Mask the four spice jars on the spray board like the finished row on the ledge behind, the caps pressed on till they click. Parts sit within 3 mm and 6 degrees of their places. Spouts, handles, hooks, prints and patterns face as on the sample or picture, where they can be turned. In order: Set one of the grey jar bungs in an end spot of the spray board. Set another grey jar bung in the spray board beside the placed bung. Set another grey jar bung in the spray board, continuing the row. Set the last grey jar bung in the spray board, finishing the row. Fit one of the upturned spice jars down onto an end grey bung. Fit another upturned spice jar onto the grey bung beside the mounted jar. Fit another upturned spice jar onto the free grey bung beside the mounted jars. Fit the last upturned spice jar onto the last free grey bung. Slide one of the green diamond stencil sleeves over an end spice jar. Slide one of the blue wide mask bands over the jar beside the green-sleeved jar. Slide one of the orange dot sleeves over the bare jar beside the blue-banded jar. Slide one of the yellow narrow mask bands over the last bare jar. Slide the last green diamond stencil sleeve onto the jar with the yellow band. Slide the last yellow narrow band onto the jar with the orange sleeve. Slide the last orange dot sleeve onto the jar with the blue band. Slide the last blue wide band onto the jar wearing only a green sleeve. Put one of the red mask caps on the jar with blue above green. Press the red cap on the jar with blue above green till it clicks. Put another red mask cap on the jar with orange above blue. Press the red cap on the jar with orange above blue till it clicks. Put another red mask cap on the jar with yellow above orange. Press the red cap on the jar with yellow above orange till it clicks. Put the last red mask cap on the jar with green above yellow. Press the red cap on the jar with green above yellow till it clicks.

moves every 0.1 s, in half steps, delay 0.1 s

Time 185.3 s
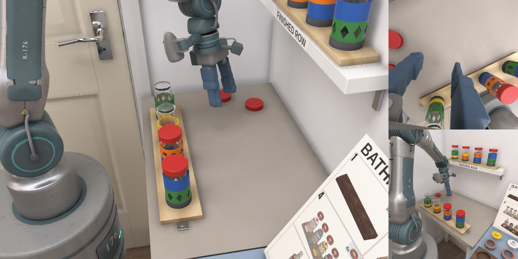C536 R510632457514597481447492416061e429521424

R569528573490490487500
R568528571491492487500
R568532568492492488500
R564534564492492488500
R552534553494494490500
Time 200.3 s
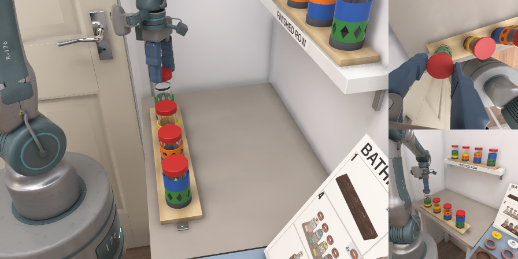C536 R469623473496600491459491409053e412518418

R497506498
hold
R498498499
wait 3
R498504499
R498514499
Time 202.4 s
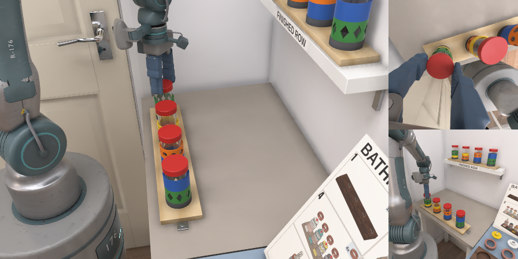C536 R469631473496600492459491409053e415518421

hold
hold
hold
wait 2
R498496496
R496492495
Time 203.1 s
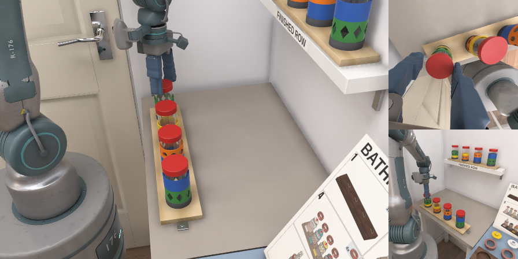C536 R469631473496600491459490409061e415518421

R496484495
R497476498
R501468508504500498500
R507464520508500496500
R513480532510500495500
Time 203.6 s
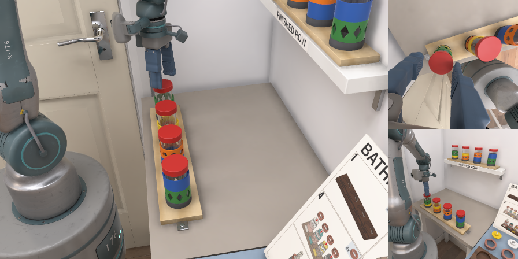C536 R469627473496600493459492409061e413518418

R514500534511500494500
R510512525509500495500
R502514511
R499514503
R497512499
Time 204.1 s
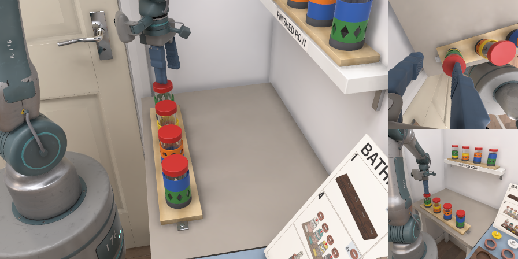C536 R472627480500600500459500409061e414518420

R499516498
R496522497
R497526497
R497528499
hold
hold
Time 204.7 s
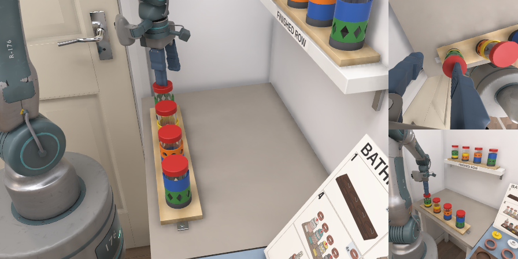C536 R472628480501600500459501409061e415518421

hold
R497510499
R497494499
R497482499
R496470497502500499528
R491454496
R482438495
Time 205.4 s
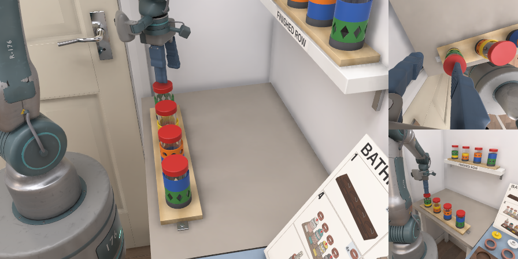C536 R472625480500600500459500409061e414518419

R472428495
R465426495
R465438493
R472454495
R479472496
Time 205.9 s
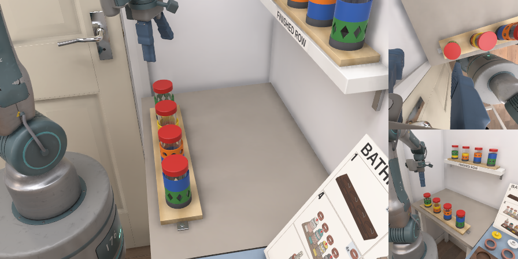C536 R466608479501600501459501409089e405517411

R483486496
hold
hold
hold
hold
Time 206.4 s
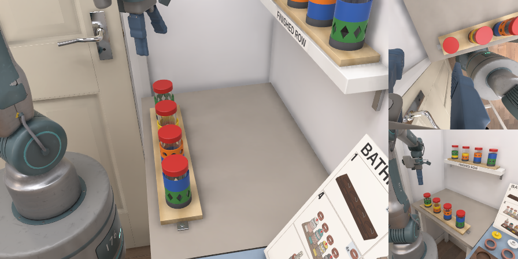C536 R462605479500600501459501409089e403517408

hold
hold
hold
hold
hold
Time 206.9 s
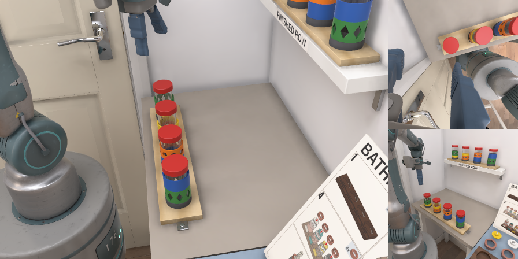C536 R463605479500600501459501409089e403517408

hold
hold
hold
hold
hold
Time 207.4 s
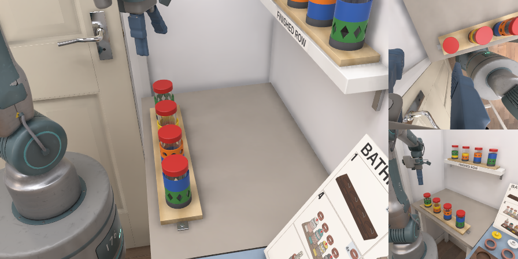C536 R463605479500600501459501409089e403517408

done
